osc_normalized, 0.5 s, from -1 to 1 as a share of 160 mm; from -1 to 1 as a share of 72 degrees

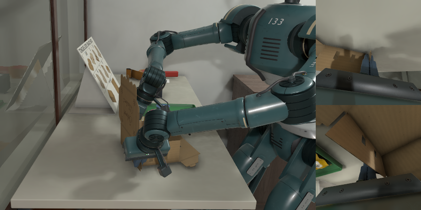R 517 -134 31, 39 -15 -91, 38 92 1, 0. L 544 101 29, 1 -66 -76, 100 1 0, 1. Base. Camera 803 953 471, -33 -90 -29, -94 33 4

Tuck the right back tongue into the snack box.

[-0.127, 0.053, 0.002, -0.002, -0.005, 0.170, 1.00, 0.000, 0.000, 0.000, 0.000, 0.000, 0.000, 1.00, 0.000, 0.000, 0.000]
